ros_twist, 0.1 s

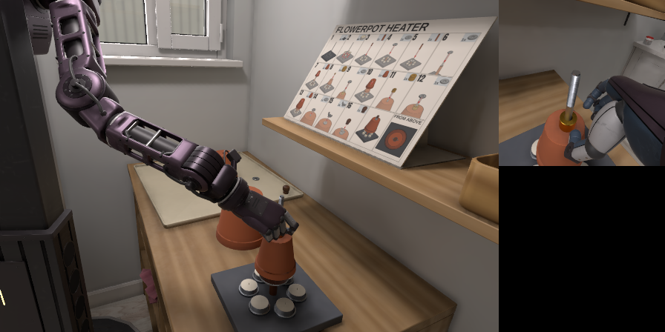R -248 -598 976, 36 -35 -86, -60 -80 7, 21, tips 13 16 92, 14 63 92, 5 37 57, -8 34 50, -18 34 45. Base. Camera -761 -467 1319, 92 -13 -37, -12 -99 5

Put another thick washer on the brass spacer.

twist: {linear: {x: -0.057, y: 0.057, z: 0.031}, angular: {x: 0.00, y: 0.00, z: 0.00}}
gripper: {position: 0.020}
thumb: {thumb_x: 0.000, thumb_y: 0.000, thumb_z: 0.000}
index: {index_x: 0.000, index_y: 0.000, index_z: 0.000}
middle: {middle_x: 0.000, middle_y: 0.004, middle_z: 0.013}
ring: {ring_x: 0.000, ring_y: 0.000, ring_z: 0.000}
little: {little_x: -0.010, little_y: 0.005, little_z: 0.001}
cmd_vel: {linear: {x: 0.000, y: 0.000}, angular: {z: 0.00}}
